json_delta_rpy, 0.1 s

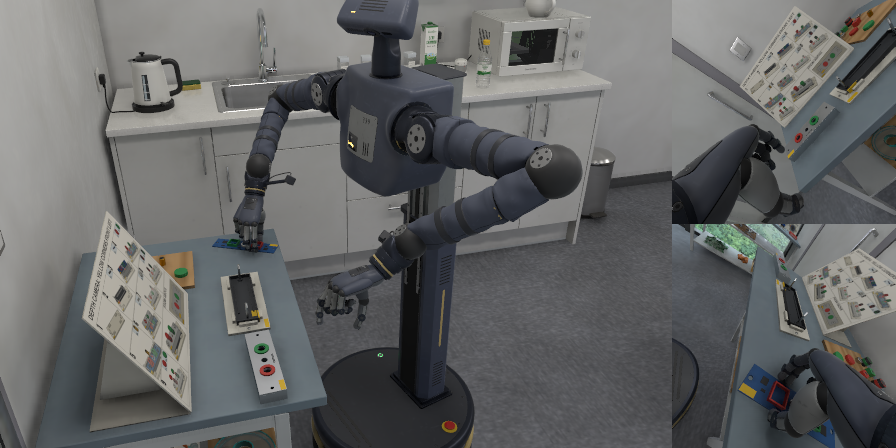R 333 -234 16, 0 0 -100, 69 73 0, 43, tips 15 18 124, 24 76 125, 6 76 125, -10 40 66, -21 39 60. L 379 329 122, 31 10 -94, -90 36 -26, 43, tips 15 -7 124, 15 -86 125, 6 -43 75, -10 -40 66, -21 -39 60. Base. Camera 873 1213 897, -43 -77 -48, -87 50 -2

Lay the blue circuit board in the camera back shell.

{"right": {"grip": 0.35}}
